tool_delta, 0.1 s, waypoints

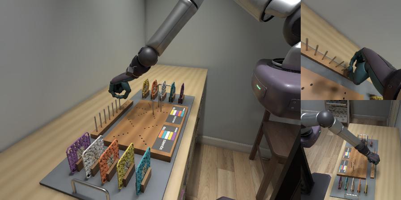R -139 338 724, -9 100 3, -94 -10 33, 0, tips 18 37 105, 20 52 107, 7 44 70, -10 40 62, -21 40 56. Base. Camera 421, 0 43 90, 100 0 0

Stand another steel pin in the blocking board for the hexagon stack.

R498499473501500500501t501503499i500497499m500500497r500500497l500500498 B500500500
